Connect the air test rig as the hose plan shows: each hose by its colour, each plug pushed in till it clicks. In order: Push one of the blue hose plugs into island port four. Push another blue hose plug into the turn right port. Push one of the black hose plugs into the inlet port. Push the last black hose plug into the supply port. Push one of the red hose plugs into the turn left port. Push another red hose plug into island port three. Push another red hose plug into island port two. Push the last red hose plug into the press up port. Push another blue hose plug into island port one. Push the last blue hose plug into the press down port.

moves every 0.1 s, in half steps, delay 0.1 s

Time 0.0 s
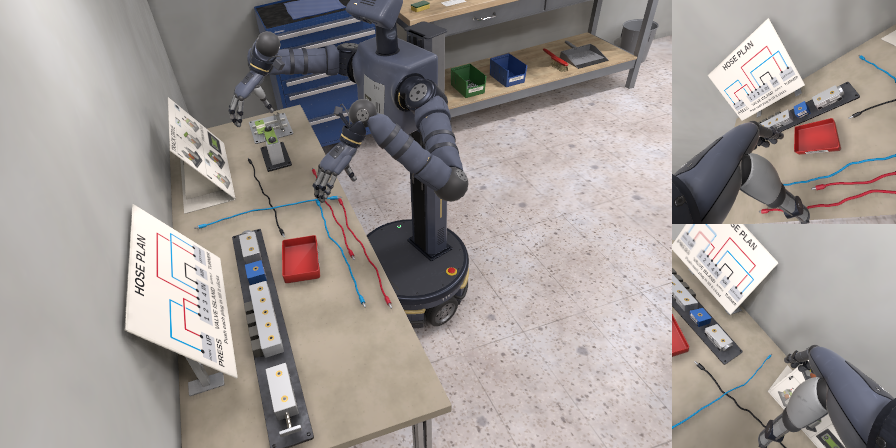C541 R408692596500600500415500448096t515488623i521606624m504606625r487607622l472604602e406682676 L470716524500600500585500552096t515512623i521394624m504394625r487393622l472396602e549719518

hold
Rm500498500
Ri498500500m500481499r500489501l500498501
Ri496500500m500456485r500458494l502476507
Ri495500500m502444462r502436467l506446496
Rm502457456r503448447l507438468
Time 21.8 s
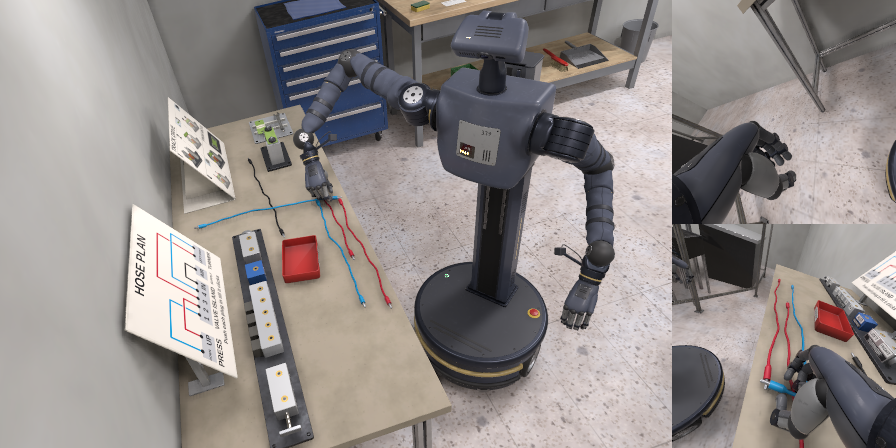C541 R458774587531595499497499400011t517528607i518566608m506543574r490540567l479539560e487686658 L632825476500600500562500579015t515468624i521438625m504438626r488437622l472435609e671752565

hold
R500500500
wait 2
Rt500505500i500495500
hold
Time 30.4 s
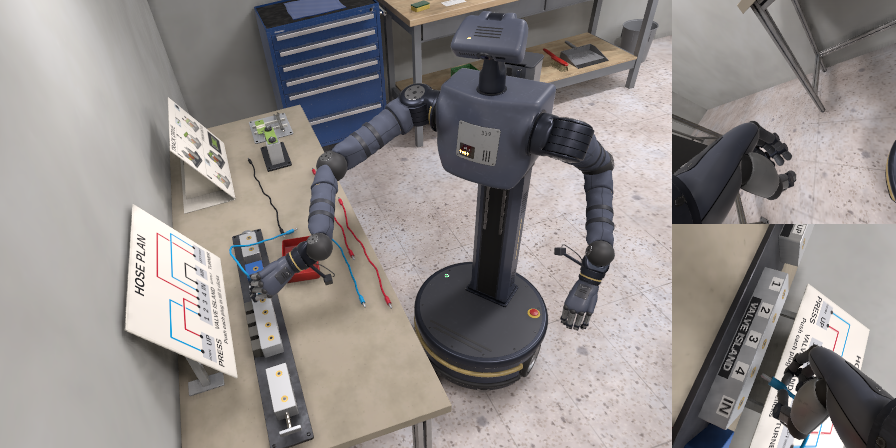C541 R408753470416542534462500407001t518534606i519556608m506545562r490544556l478542551e467719555 L632825476500600500562500579015t515468624i521438625m504438626r488437622l472435609e671752565

hold
hold
hold
hold
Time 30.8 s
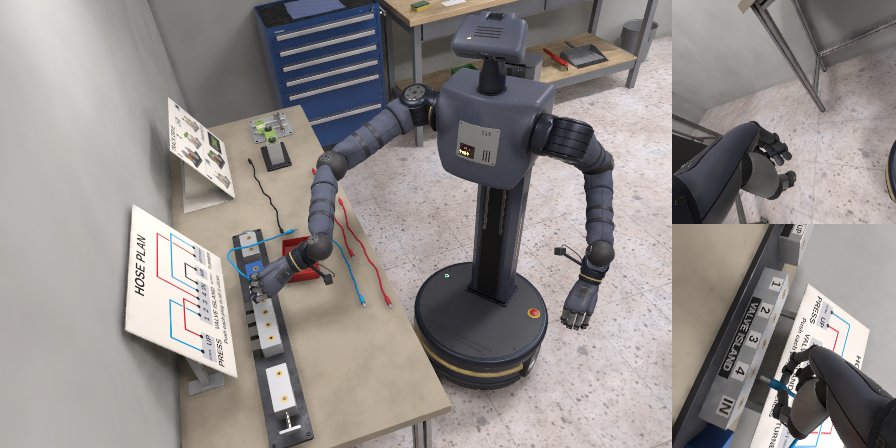C541 R408753470416542534462500407001t518534606i522556608m506545562r490544556l478542551e467719555 L632825476500600500562500579015t515468624i521438625m504438626r488437622l472435609e671752565

R497502500504500513500
R496506498507500526500t501512494i499488492e509504486
R496510496509500530500t502513493i500487491
R496506496509500527500i500486491
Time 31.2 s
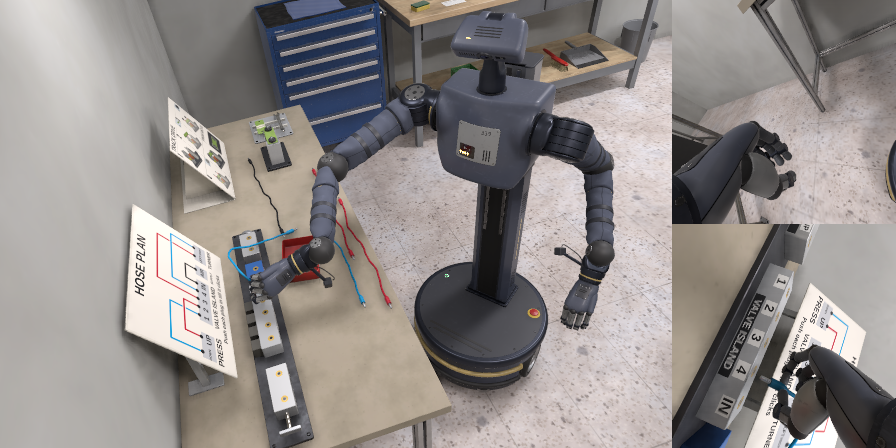C541 R408753470413534535462499407001t518534606i522556608m506545562r490544556l478542551e468720553 L632825476500600500562500579015t515468624i521438625m504438626r488437622l472435609e671752565

R497506500506500519500t502514492i500486490
hold
Rt501512494i503488492
Rt501510495i502490493
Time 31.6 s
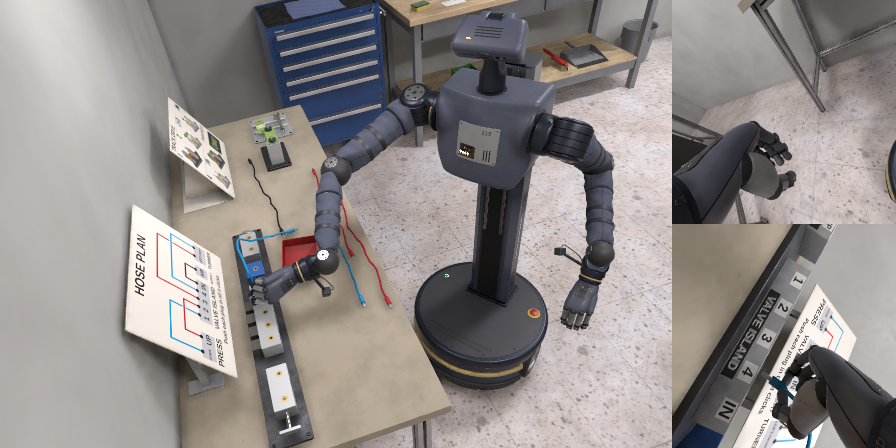C541 R407754469409520536462498407001t519535606i519555608m506545562r490544556l478542551e470722551 L632825476500600500562500579015t515468624i521438625m504438626r488437622l472435609e671752565

Ri502490494
hold
hold
hold
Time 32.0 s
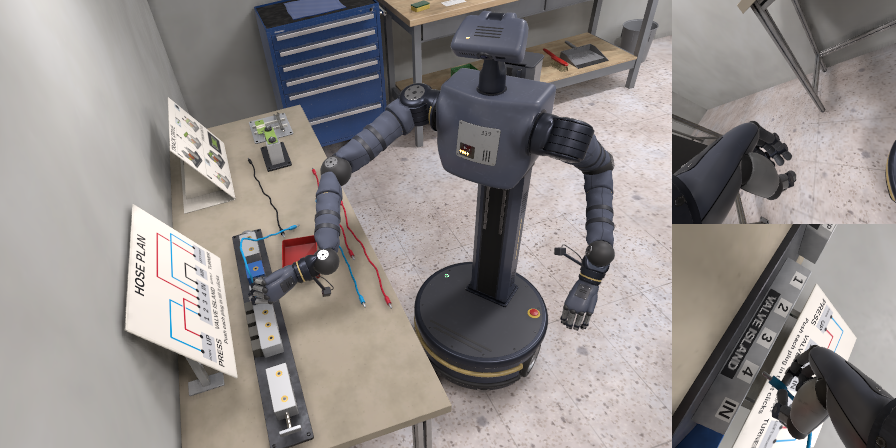C541 R407753469409520536463497407001t519534606i519555608m506545562r490544556l478542551e470722551 L632825476500600500562500579015t515468624i521438625m504438626r488437622l472435609e671752565

hold
hold
hold
hold
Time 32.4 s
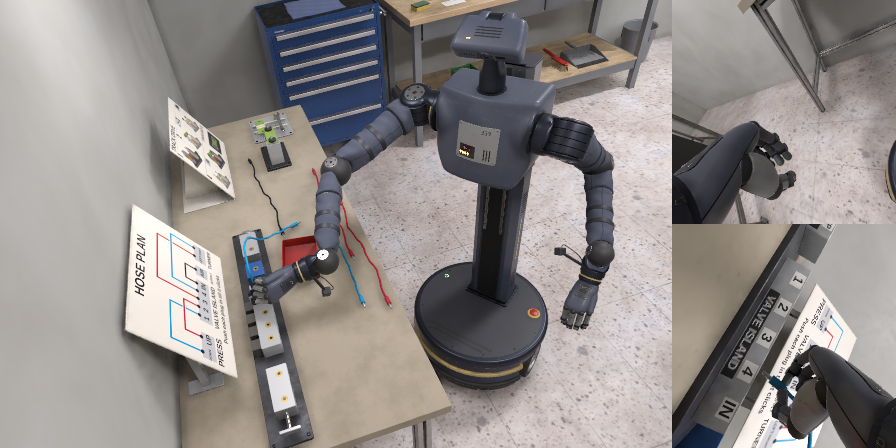C541 R407753470409520536463497407001t519534606i519555608m506545562r490544556l478542551e470722551 L632825476500600500562500579015t515468624i521438625m504438626r488437622l472435609e671752565

hold
hold
hold
hold
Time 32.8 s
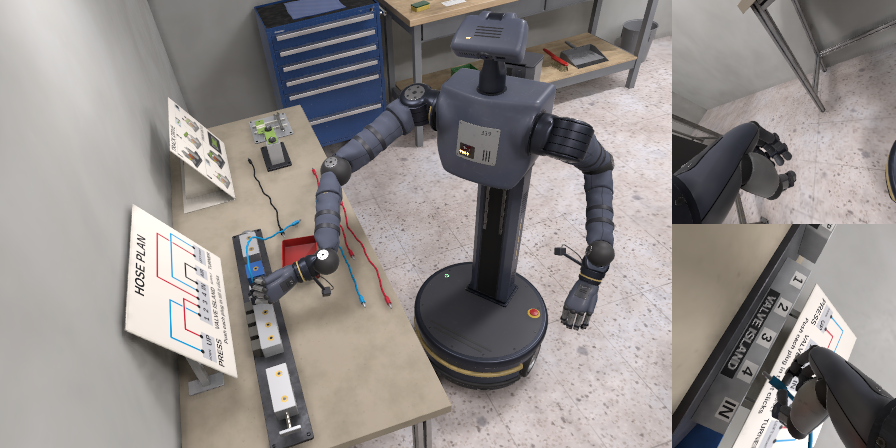C541 R407753470409520536463497407001t519534606i519555608m506545562r490544556l478542551e470722551 L632825476500600500562500579015t515468624i521438625m504438626r488437622l472435609e671752565

hold
hold
hold
hold
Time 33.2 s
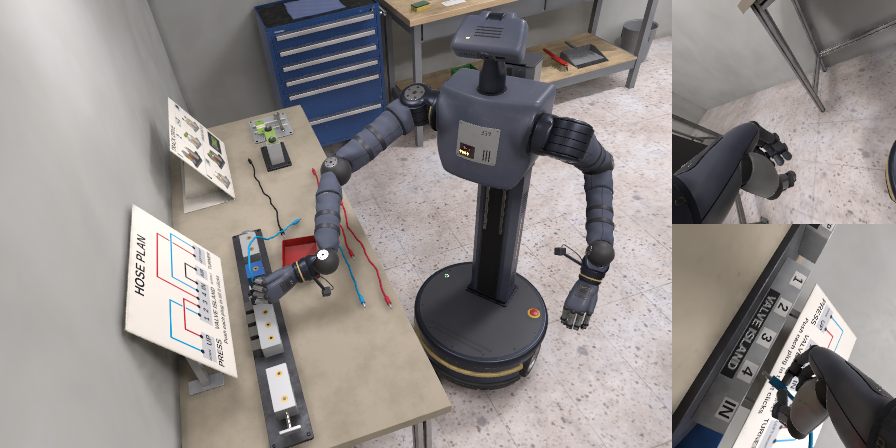C541 R407753470409520536462497407001t519534606i519555608m506545562r490544556l478542551e470722551 L632825476500600500562500579015t515468624i521438625m504438626r488437622l472435609e671752565

R511500503
R521502508
R517504506
R506504503
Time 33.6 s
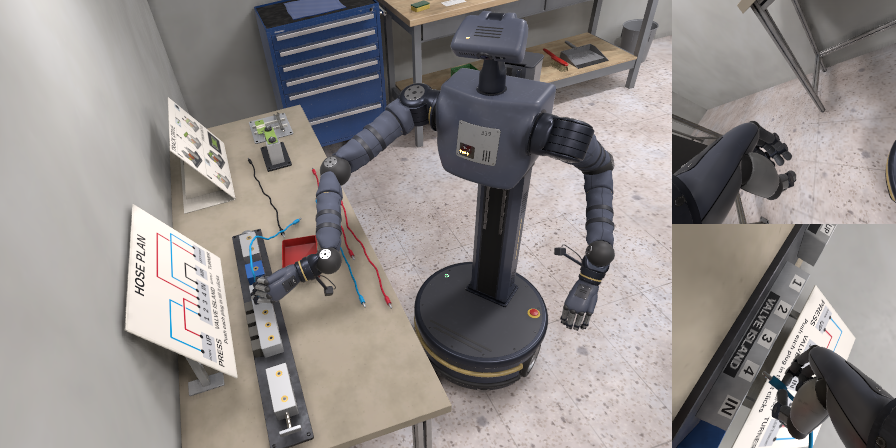C541 R409754470409520536463497407001t519534606i519555608m506545562r490544556l478542551e469722552 L632825476500600500562500579015t515468624i521438625m504438626r488437622l472435609e671752565

R501508499
R500512497
R500510497498500491500t499510495i502489493
R500504497495500483500
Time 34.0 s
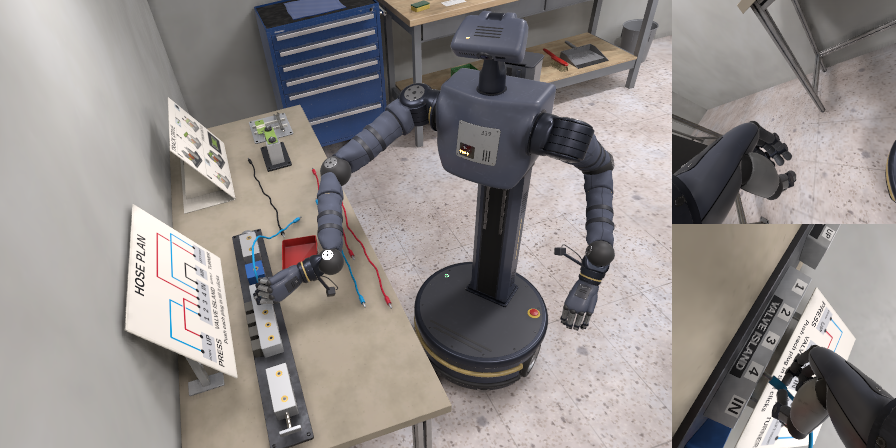C541 R410755470409520536463497407001t519534606i519555608m506545562r490544556l478542551e469723552 L632825476500600500562500579015t515468624i521438625m504438626r488437622l472435609e671752565

R500502497494500479500
R502504496494500479500t500513494i499486490
R503504494494498479500t501517491i498483488
R504502496495498477500t503519489i500481486
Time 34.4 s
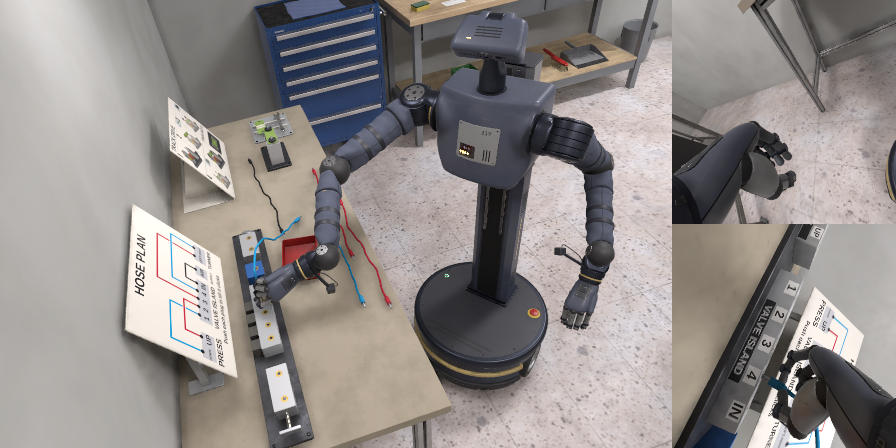C541 R409756470413534535462498408001t518535606i523556609m506545562r490544556l478542551e469722553 L632825476500600500562500579015t515468624i521438625m504438626r488437622l472435609e671752565

R502500496494500479500t504518490i503482488
R500500494495500480500t503514493i502486491m500501499r500500499l500501499
R502500493496498487500t503513494i503487492
Rt503516492i503484490
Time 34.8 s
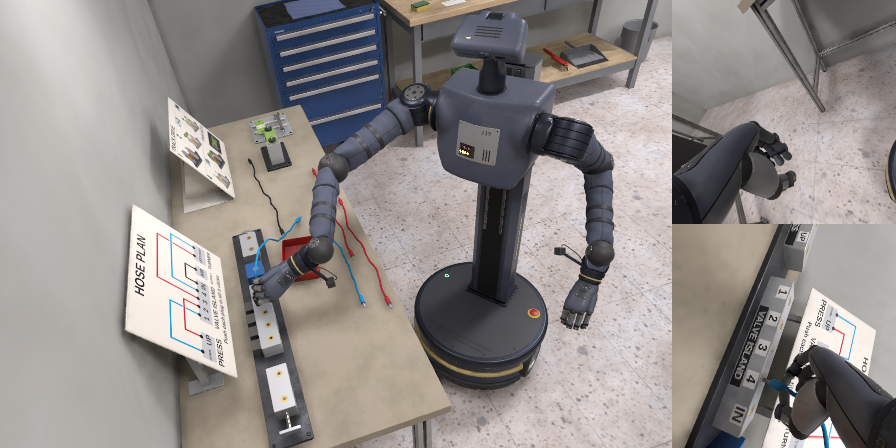C541 R410757469419548533462500407000t516535606i519556609m506545562r490544556l478542551e468721554 L632825476500600500562500579015t515468624i521438625m504438626r488437622l472435609e671752565

Rt504518489i503482487m500500501l500500501
Rt505521488i504480486r500500501
Rt506523485i505478483
Rt506525483i505477481
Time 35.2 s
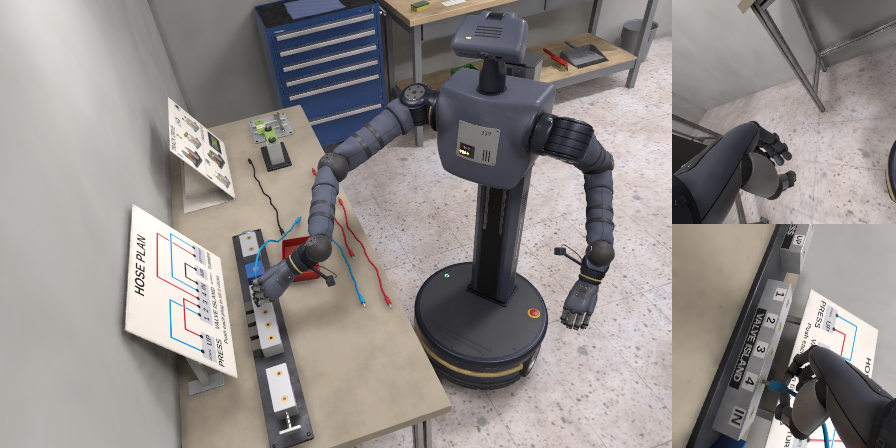C541 R410757468420550532463500407001t515535607i519555609m506546562r490543555l477542551e468721554 L632825476500600500562500579015t515468624i521438625m504438626r488437622l472435609e671752565

hold
Ri506477481
R501502499
R503512503
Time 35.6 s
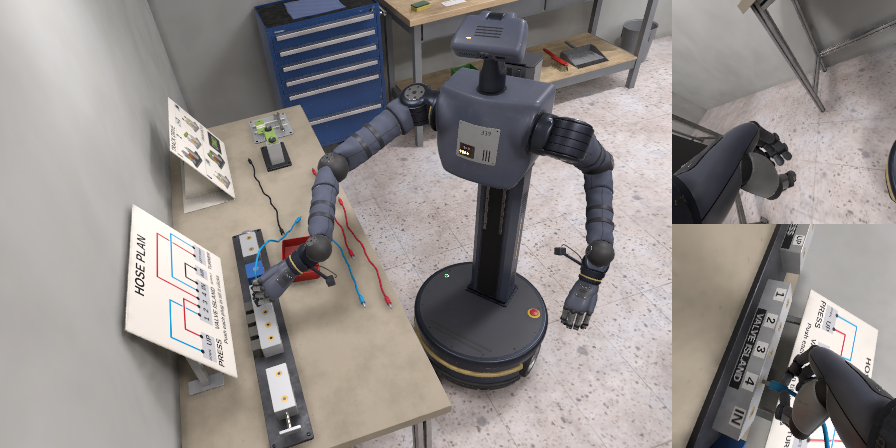C541 R410757468420550532463500407001t515535607i519555609m506546563r490543556l477542551e468721554 L632825476500600500562500579015t515468624i521438625m504438626r488437622l472435609e671752565

R503522506
R503528506
R501532504501502499500
R503534506
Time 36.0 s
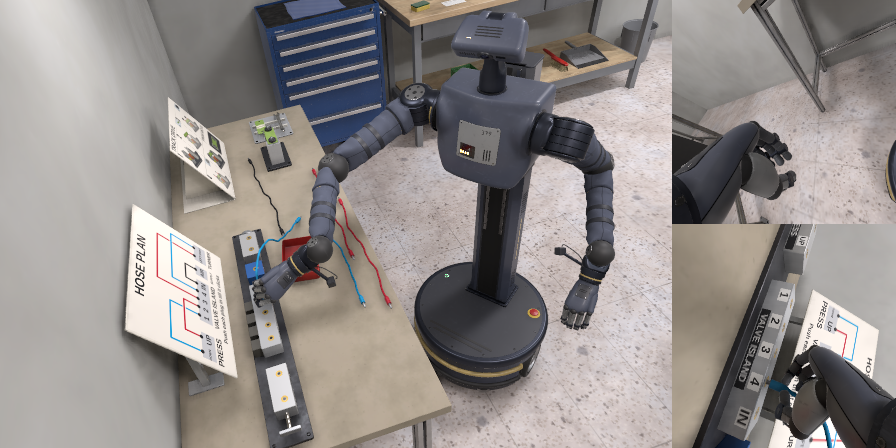C541 R410759469419550532463499407001t515535607i518556609m506546563r490543556l477542551e468722555 L632825476500600500562500579015t515468624i521438625m504438626r488437622l472435609e671752565

R501536507
R498534507
R498532507
hold
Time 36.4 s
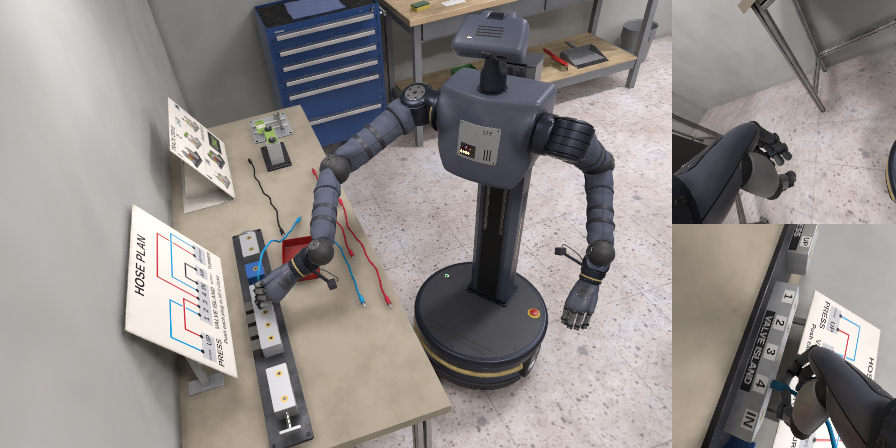C541 R410761469419550532463499407000t514536606i518556610m506546563r490543556l477542551e468723554 L632826476500600500562500579015t515468624i521438625m504438626r488437622l472435609e671752565

hold
hold
hold
R500518506t507521486i506477482m500499501l501499500e499498501
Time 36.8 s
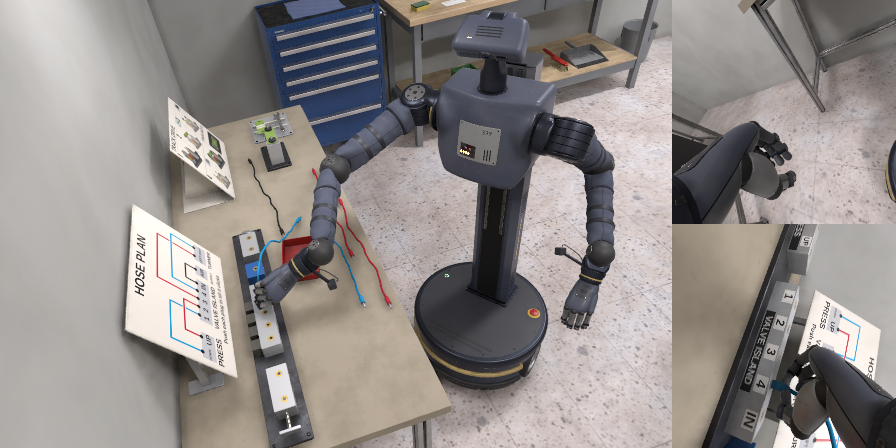C541 R410761469419550532463499407000t514536606i518557610m506546563r490543556l477542551e468723554 L632825476500600500562500579015t515468624i521438625m504438626r488437622l472435609e671752565

R500510503t506511494i503489491m500499505r500499502l501500501e499496499
R499504501t504498500i500503497m500498508r500498505l502496505e499494501
R500500500t503492502i499509498m500500506r500498506l501498505
R501498499t503491503i498510499m500500506r500499504
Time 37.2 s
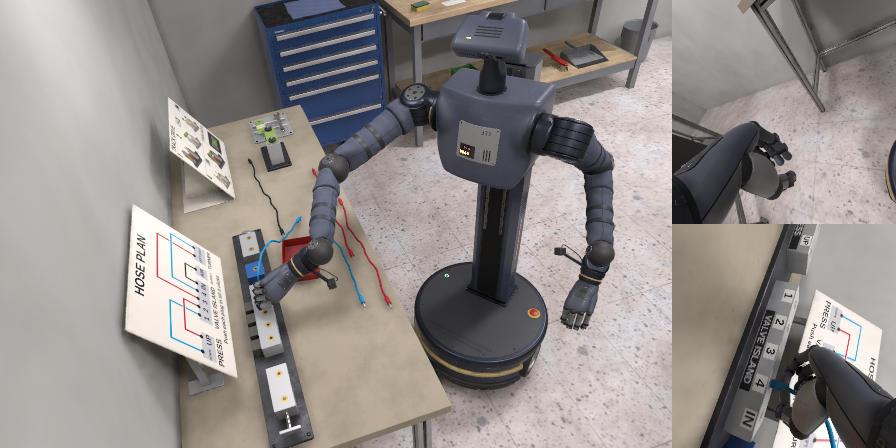C541 R410760469420550533462500407001t516535605i519558608m506544569r490542559l479540554e468722554 L632825476500600500562500579015t515468624i521438625m504438626r488437622l472435609e671752565

R503494497t502492502i498508500m500500505l500500502
R519480491t500498499i499502500r500500502l500500502
R539466486499498499500i500499500
R555464480496488493500r500500502l500500502
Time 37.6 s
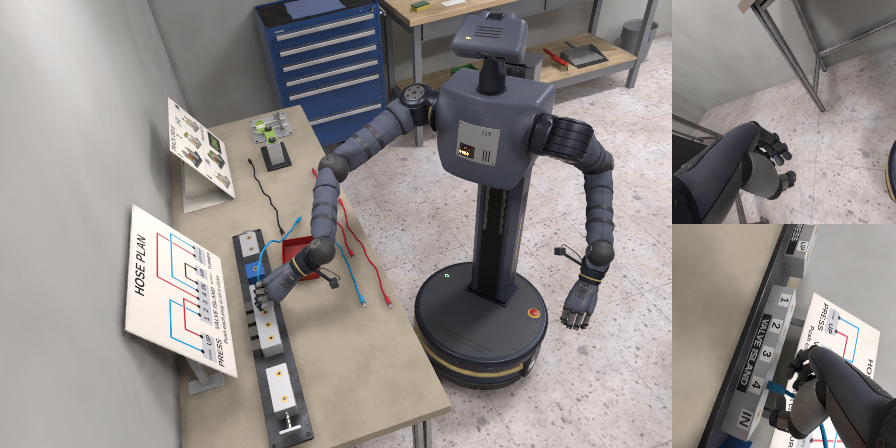C541 R413758467420550532463500407013t518527607i517567607m506544574r490541563l479539557e468721553 L632825476500600500562500579015t515468624i521438625m504438626r488437622l472435609e671752565

R560472486495480483500r500500502
R552480512495476477500
R538484544494474476500r500499501l501500501
R520490566495474474500r500499501
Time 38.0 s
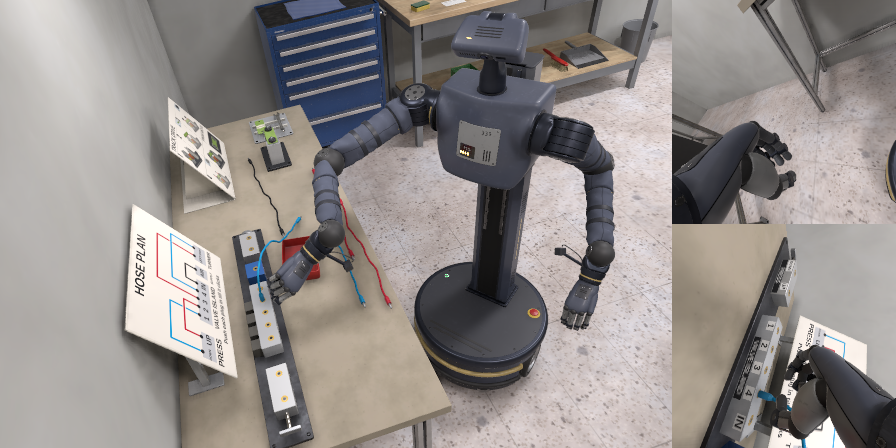C541 R425752467423561519477501403012t517528606i517566607m506544574r490541565l478539559e464719559 L632825476500600500562500579015t515468624i521438625m504438626r488437622l472435609e671752565

R505494577497472473500e463482610
R495498578498472474500
R494500579498472474500
R495500578500474473500
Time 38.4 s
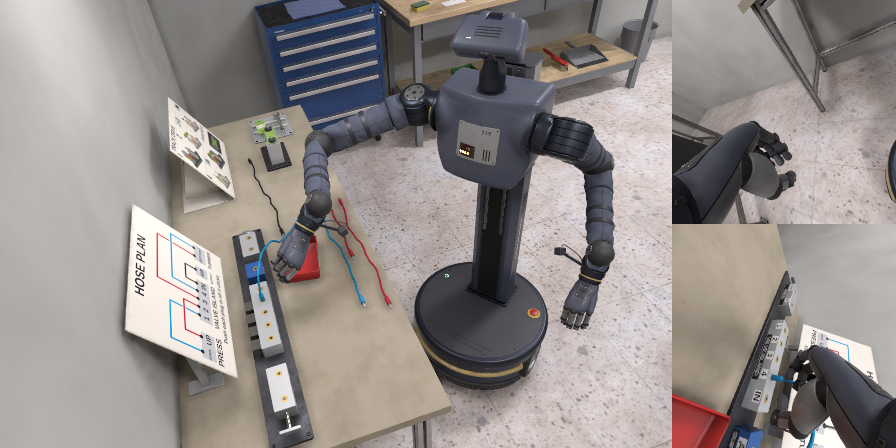C541 R427752482433574502497500400012t517528606i517566607m506544574r490540566l479539559e457716581 L632825476500600500562500579015t515468624i521438625m504438626r488437622l472435609e671752565

R492498578503474473500
R492498578504472472500
R492498578505472473500
R491498576505474473500
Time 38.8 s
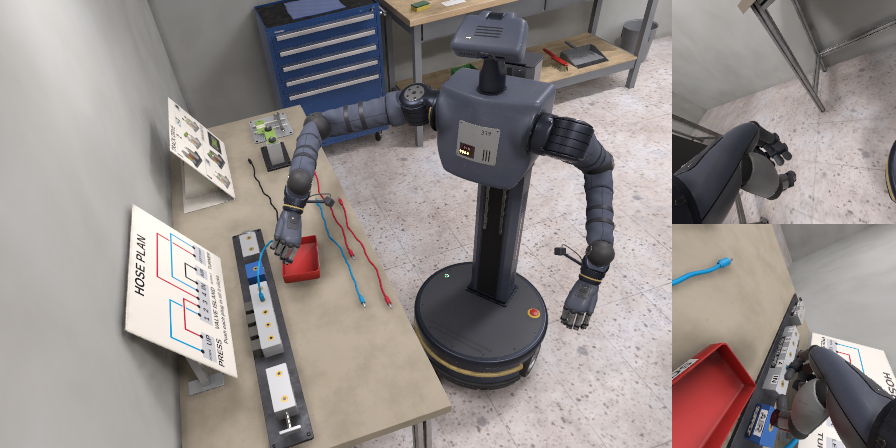C541 R427752498449586491518501402012t517528606i517566607m506544574r490540566l479539559e456711601 L632825476500600500562500579015t515468624i521438625m504438626r488437622l472435609e671752565

R491500576507474475500
R491500576507472475500
R492498578510472475500
R492498578511474476500
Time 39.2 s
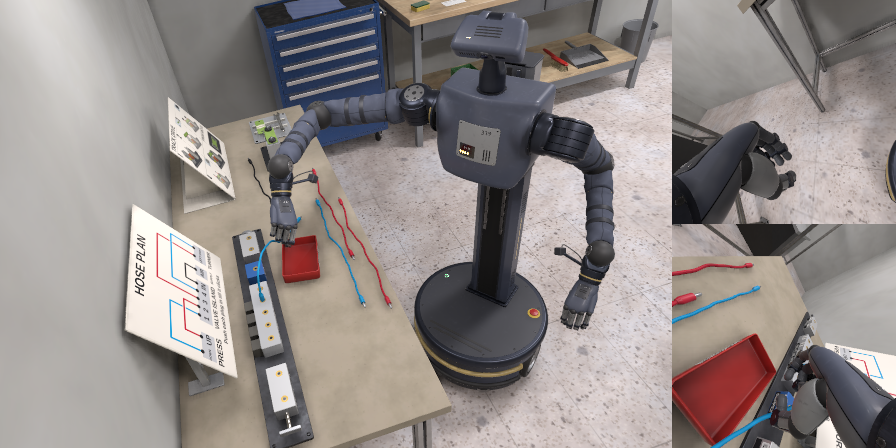C541 R426752514467594487537500407012t517528606i517566607m506544574r490540566l479539560e457708614 L632825476500600500562500579015t515468624i521438625m504438626r488437622l472435609e671752565

R492500578511474476500
R492500578514472477500
R494500576514472477500
R493500575515472478500
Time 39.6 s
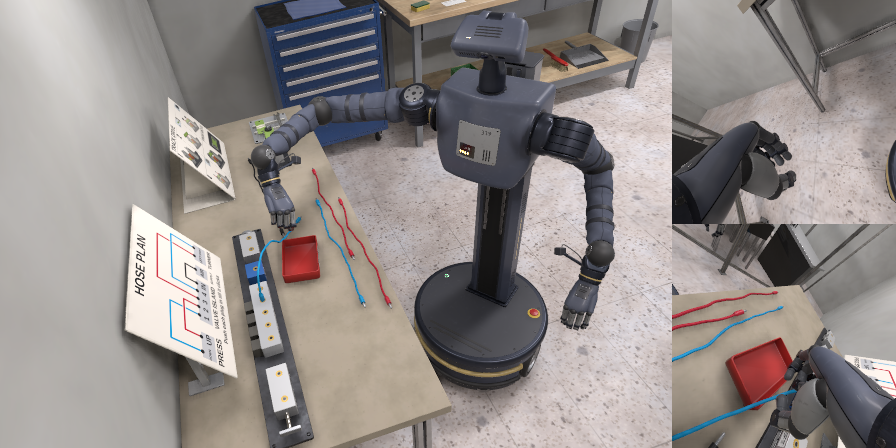C541 R426752530485598491555500417012t517528606i517566607m506544574r490540566l479539560e459707619 L632825476500600500562500579015t515468624i521438625m504438626r488437622l472435609e671752565

R494500576516472479500
R494500576519472480500
R494504576521474481500
R494514573521474484500
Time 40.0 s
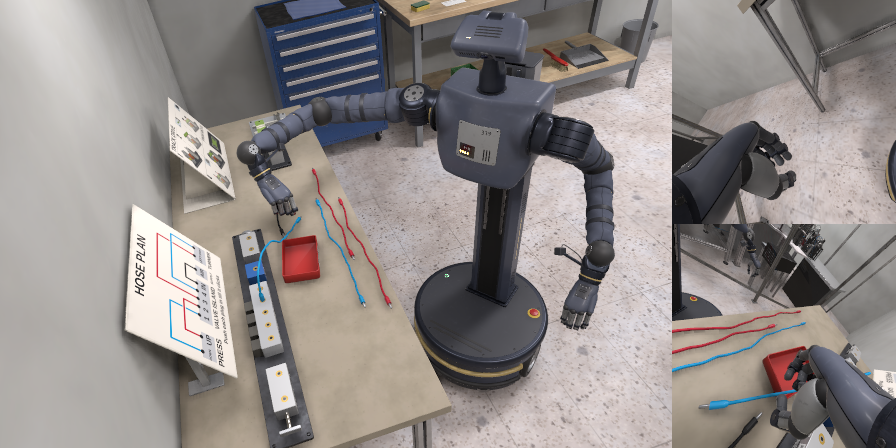C541 R426752546501600501571500430012t517528606i517566607m506544574r490540566l479539560e458706618 L632825476500600500562500579015t515468624i521438625m504438626r488437622l472435609e671752565

R496528569521472484500e492500477
R496548555523472484500
R497560535522474485500
R499566517520478490500
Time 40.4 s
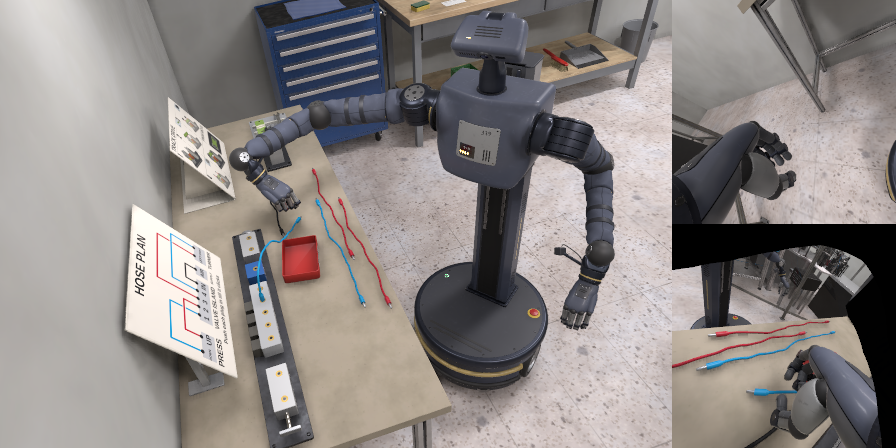C541 R426759560511598516584500445012t517528606i517566607m506544574r490540566l479539560e457707613 L632825476500600500562500579015t515468624i521438625m504438626r488437622l472435609e671752565

R501558507516484494500
R500536503510490496500
R500514503
R500502500
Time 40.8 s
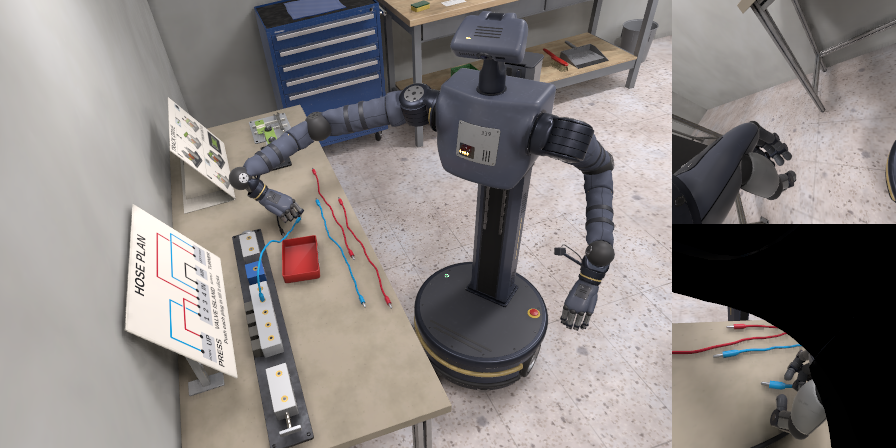C541 R426769562514595527589500455012t517528606i517566607m506544574r490540566l479539560e456712604 L632825476500600500562500579015t515468624i521438625m504438626r488437622l472435609e671752565

hold
hold
R507508496491488502500
R514518492484476506500
R517522492481472506500
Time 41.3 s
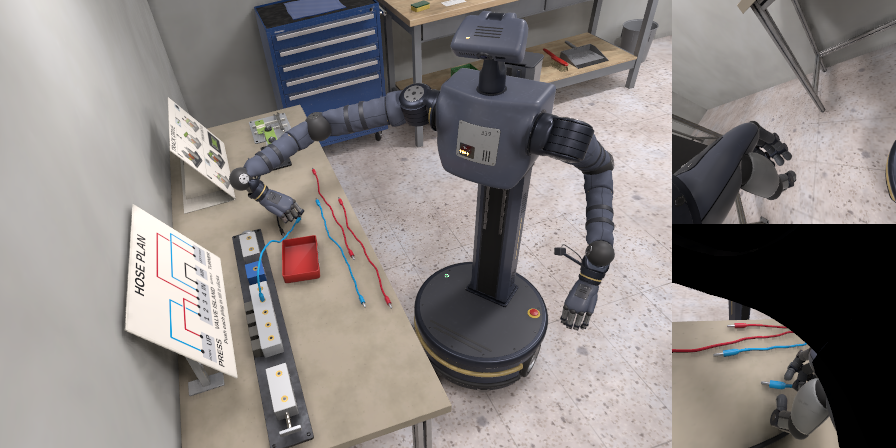C541 R426769561512596525591500457012t517528606i517566607m506544574r490540566l479539560e456712604 L632825476500600500562500579015t515468624i521438625m504438626r488437622l472435609e671752565

R513524493483474505500
R509526495487482504500
R506526497494492503500
R501516499
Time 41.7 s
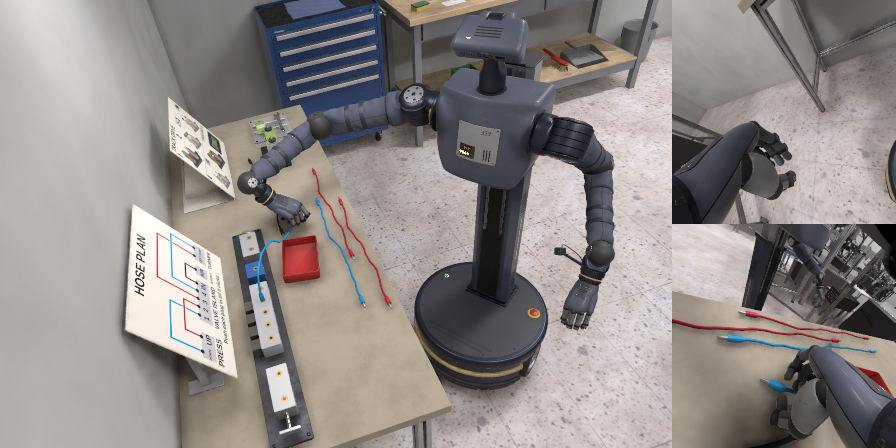C541 R429775559504599515597500475012t517528606i517566607m506544574r490540566l479539560e457714607 L632825476500600500562500579015t515468624i521438625m504438626r488437622l472435609e671752565

R501506499499498499500
hold
R500500500500500500500
hold
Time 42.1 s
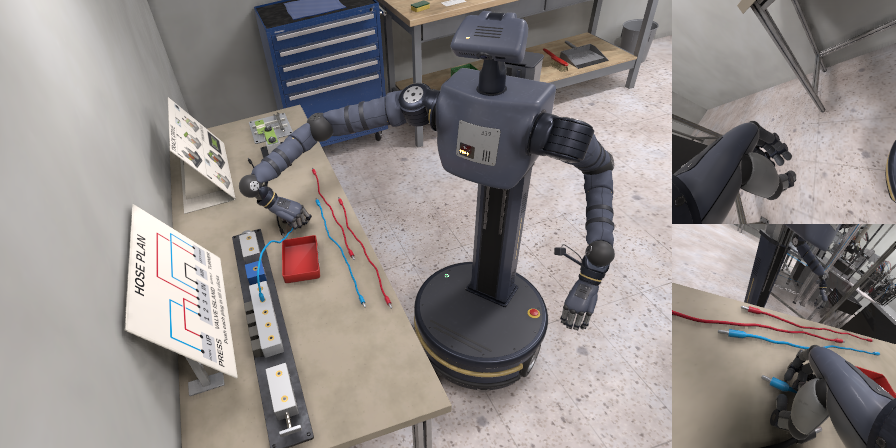C541 R429777559504599514597499476012t517528606i517566607m506544574r490540566l479539560e457715607 L632825476500600500562500579015t515468624i521438625m504438626r488437622l472435609e671752565

R500500500
hold
Rt500504500i500496500
Rt500505500
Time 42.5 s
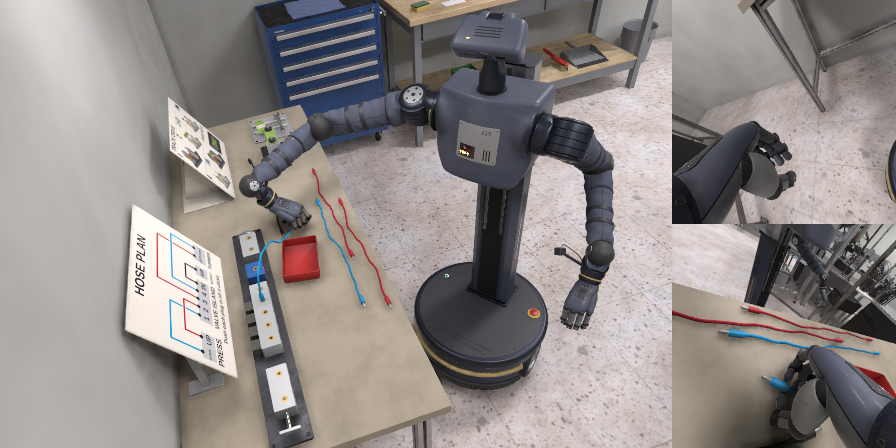C541 R429777559504599514597500476012t517528606i517566607m506544574r490540566l479539560e457715607 L632825476500600500562500579015t515468624i521438625m504438626r488437622l472435609e671752565

Ri500495500
Ri501495500
Ri500495500
Rt500501500i500495500
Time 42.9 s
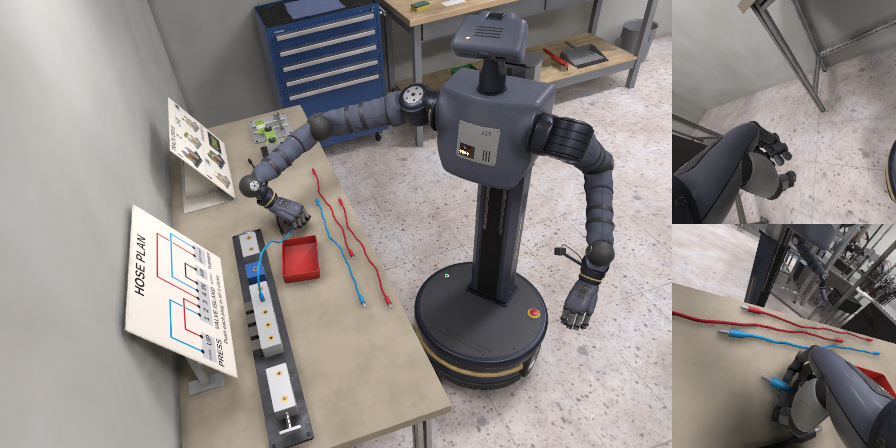C541 R429777559504599514597500476005t517533606i518561608m506544574r490540566l479539560e457715607 L632825476500600500562500579015t515468624i521438625m504438626r488437622l472435609e671752565

Rt500503500i500495500
Rt501503498i501496498m500500499
Rt502512493i503489492m500500497r500500498l500500498
Rt503520487i504482486r500500497
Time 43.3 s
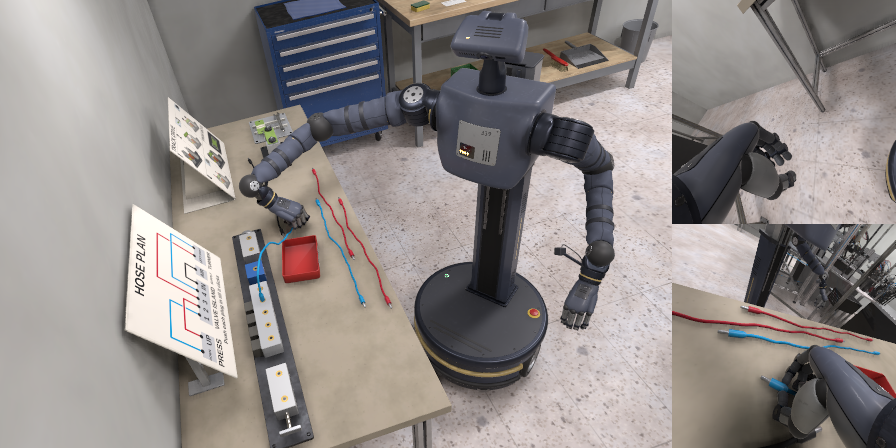C541 R429777559504599514597500476002t517533607i518557608m506544574r490540566l479539560e457715607 L632825476500600500562500579015t515468624i521438625m504438626r488437622l472435609e671752565

R500496500t503522486i503481485m500500497l501500497
R500480500t504522486i501479485m500500497r500500497
R500462500496504501500m500500497r500500497l501500497
R500454500487512504500t504522486m500500497
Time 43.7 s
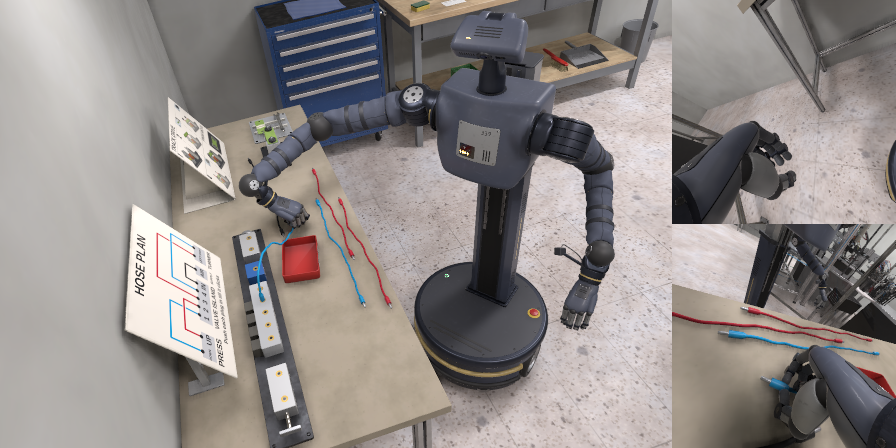C541 R429775559504599514597500476000t516536605i519556607m506544570r490540563l479539557e457714607 L632825476500600500562500579015t515468624i521438625m504438626r488437622l472435609e671752565

R499454501481522506500i505478485m500500497r500500497l500500498
R499456501477526508500t504523485m500500497l500500498
R497458500476526509500
R495458494476526509500i505478483m500500497r500501498l500501498
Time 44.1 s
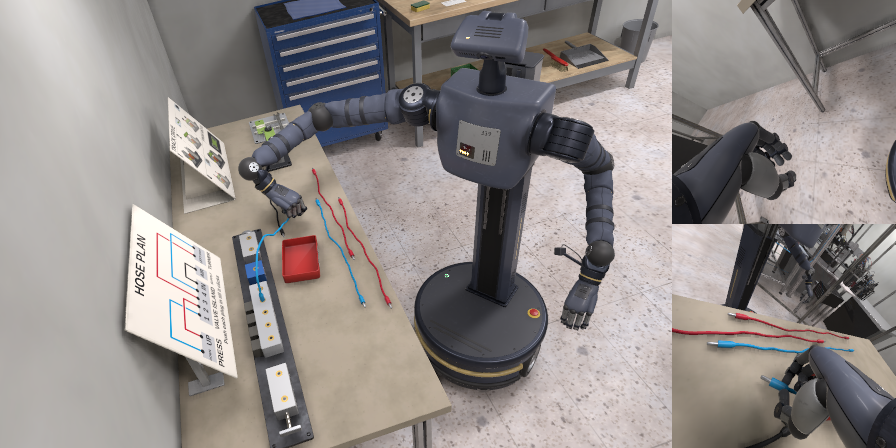C541 R429766559500600502593500463000t517536606i519556608m507544567r490540559l479539554e459710618 L632825476500600500562500579015t515468624i521438625m504438626r488437622l472435609e671752565

R492458491475526512500
R488462490477526513500
R484464488477528513500t504524484m500501498r500501498l500501499
R478468482478528515500
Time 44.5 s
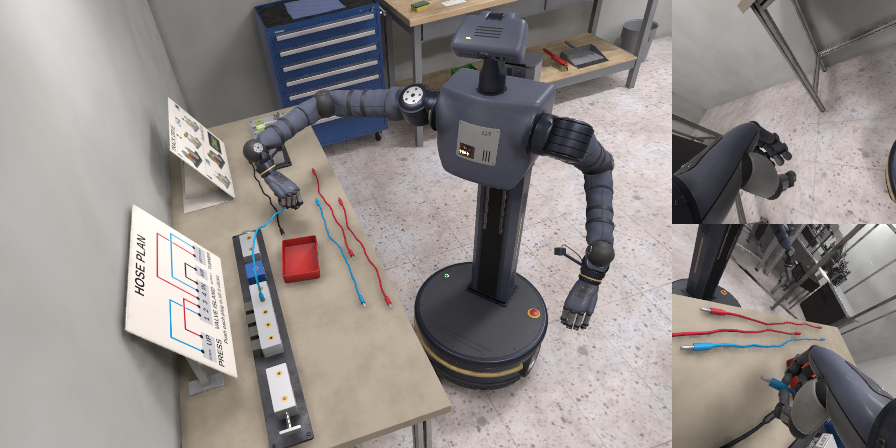C541 R426757557490598485584500446000t517536606i519556608m507544564r490541558l479540552e463705629 L632825476500600500562500579015t515468624i521438625m504438626r488437622l472435609e671752565

R477474478479526516500
R477480475481526518500i505477483r499502499l500501499
R474482475481526518500
R471486475482526519500
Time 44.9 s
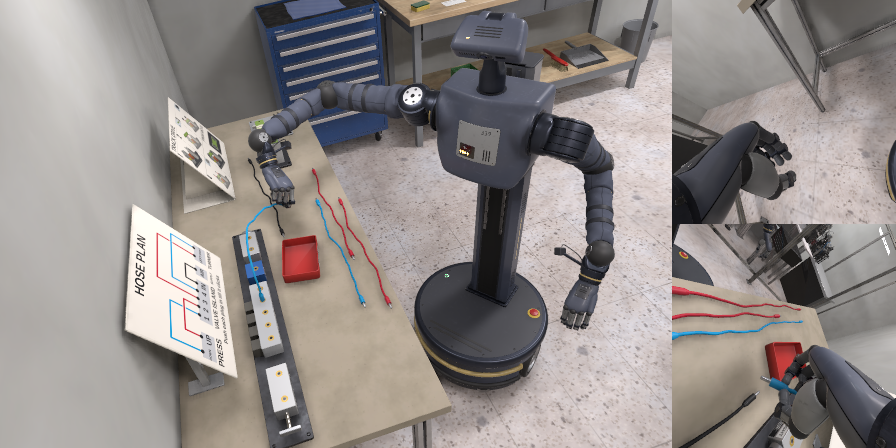C541 R421751552475593474571500430000t516536606i519556608m507545562r490542556l478541551e466701636 L632825476500600500562500579015t515468624i521438625m504438626r488437622l472435609e671752565

R470490473484526521500
R471492472484526521500
R473492473485526522500
R473492473486528523500
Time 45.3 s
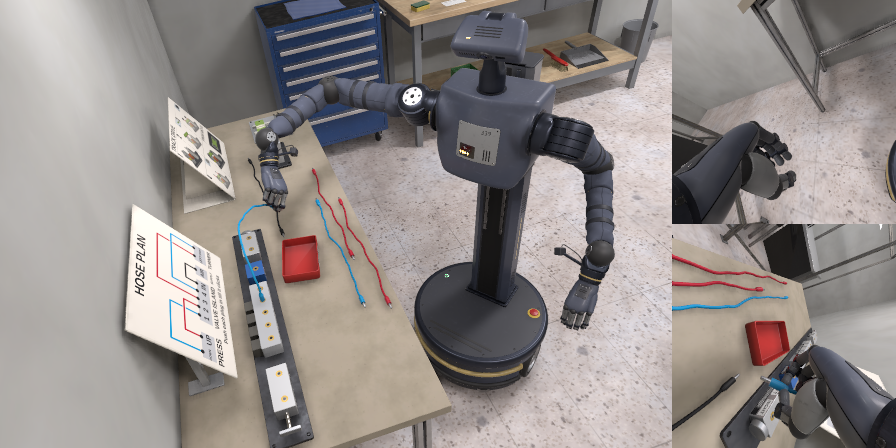C541 R414748546456585470556500417000t516536606i519556608m507545562r490543556l478542551e468699639 L632825476500600500562500579015t515468624i521438625m504438626r488437622l472435609e671752565

R473492473486528523500
R470494473488526525500
R469498475490526525500
R473502476492524524500
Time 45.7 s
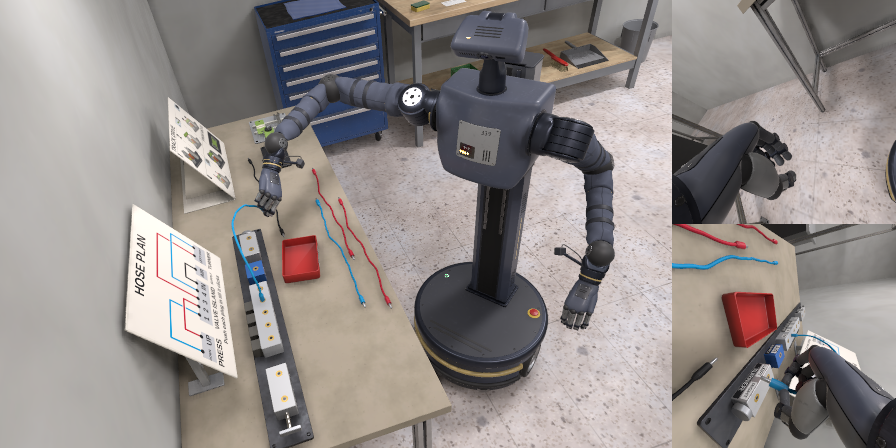C541 R407746540437573474538500408000t516536606i519556608m507545562r490543556l478542551e468698640 L632825476500600500562500579015t515468624i521438625m504438626r488437622l472435609e671752565

R475504479492522521500
R474504483493520520500
R474508483496520520500
R474512486498522521500
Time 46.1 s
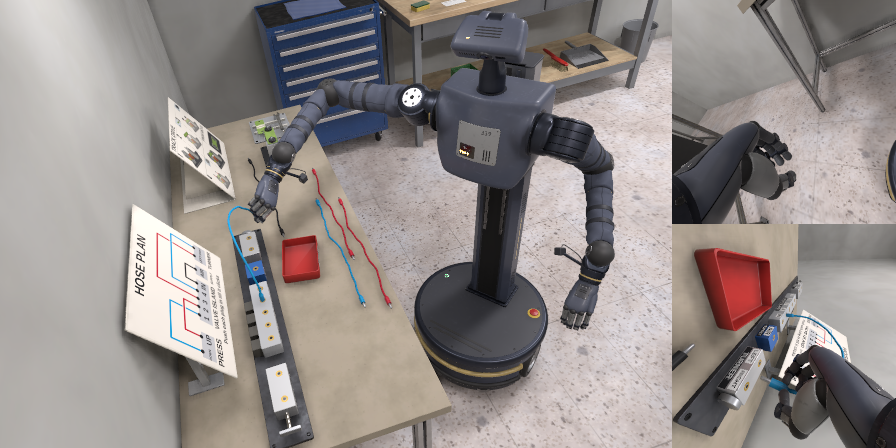C541 R400747536423561482523500403000t516536606i519556608m507545562r490543556l478542551e467701637 L632825476500600500562500579015t515468624i521438625m504438626r488437622l472435609e671752565

R471516489496524522500
R468520492496524525500
R468522494496518520500
R472524499500510511500
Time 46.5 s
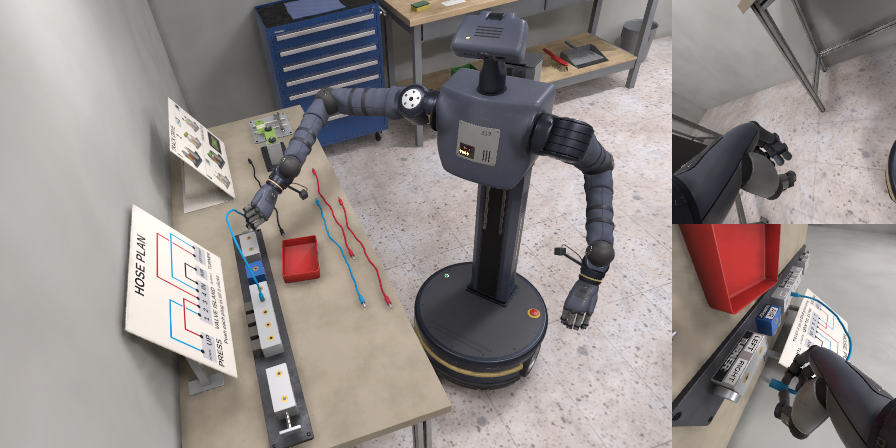C541 R394750534412547494507500400000t516536606i519556608m507545562r490543556l478542551e465707632 L632825476500600500562500579015t515468624i521438625m504438626r488437622l472435609e671752565

R482516501500506506500
hold
R497500500
hold
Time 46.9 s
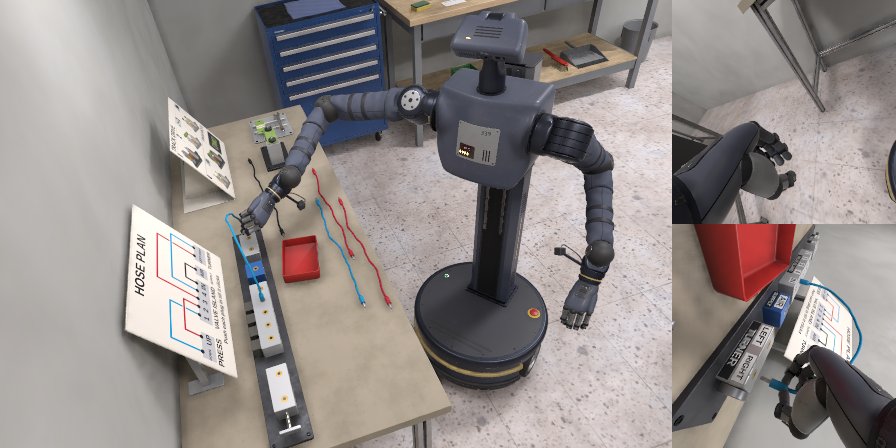C541 R390753534409542499501499400000t516536606i519556608m507545562r490543556l478542551e464711629 L632825476500600500562500579015t515468624i521438625m504438626r488437622l472435609e671752565

hold
hold
R501506499
R501514499
R501518499
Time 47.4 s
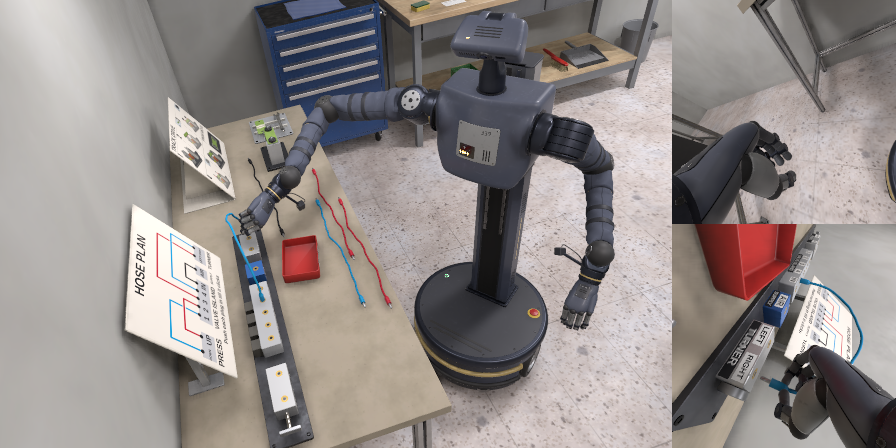C541 R389754534409542499501499400000t516536606i519556608m507545562r490543556l478542551e464712629 L632825476500600500562500579015t515468624i521438625m504438626r488437622l472435609e671752565

R501516499
R503510500500498494500
R506504500502498490500
R506504500502500487500
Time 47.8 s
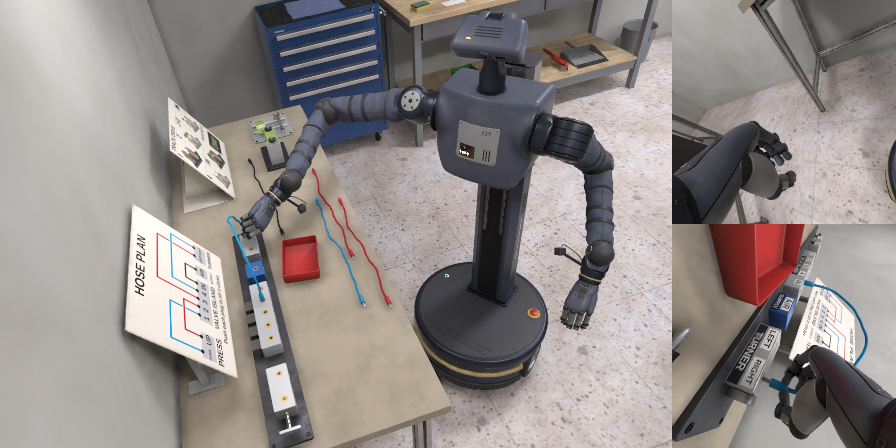C541 R390757534410544498502499400000t516536606i519556608m507545562r490543556l478542551e464713629 L632825476500600500562500579015t515468624i521438625m504438626r488437622l472435609e671752565

R506504500500500489500
R504504502
R504504502502500496500
hold
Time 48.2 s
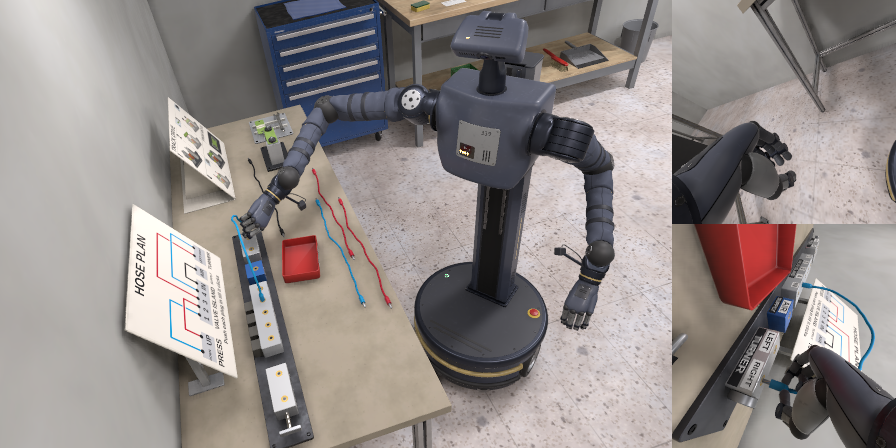C541 R390757534413549498502500400000t515536606i519556609m507545562r490543556l478542551e463711628 L632825476500600500562500579015t515468624i521438625m504438626r488437622l472435609e671752565

hold
hold
R503516503
R503526506
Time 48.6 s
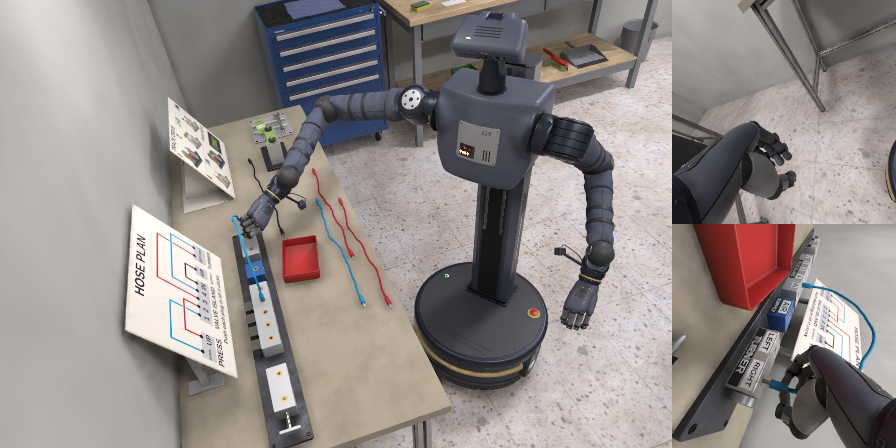C541 R390757534413550498502500400000t515536606i518556609m507545562r490543556l478542551e463711628 L632825476500600500562500579015t515468624i521438625m504438626r488437622l472435609e671752565

R502532509
R500532508
R500538508
R498540510
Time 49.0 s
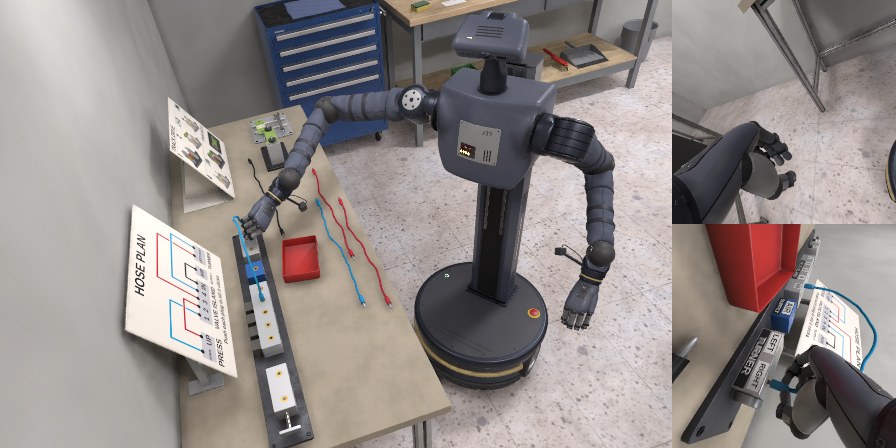C541 R391759534413549498502499400000t514536606i518556609m507545562r490543556l478542551e464713628 L632826476500600500562500579015t515468624i521438625m504438626r488437622l472435609e671752565

R498538510
hold
hold
R498520507t507521486i505478483m500500501r500500501l500500501
